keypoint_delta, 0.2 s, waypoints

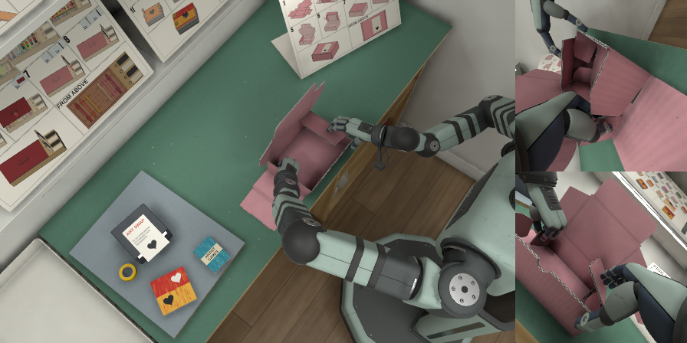R 195 1244 646, -44 88 16, -74 -46 50, 73, tips 13 -3 105, 17 84 105, 3 81 105, -10 82 102. L 16 1287 553, -40 88 26, -52 2 -86, 0, tips 11 -33 104, 14 -41 105, 5 -38 52, -8 -36 47. Base. Camera 2119, -4 92 40, 100 4 0

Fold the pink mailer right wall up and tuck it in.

R498501501497498503504502498t500501500i502495502m500500500r500500500 L498502501501500501501500501t508460473i510539468m500500501r500500500 B500500500
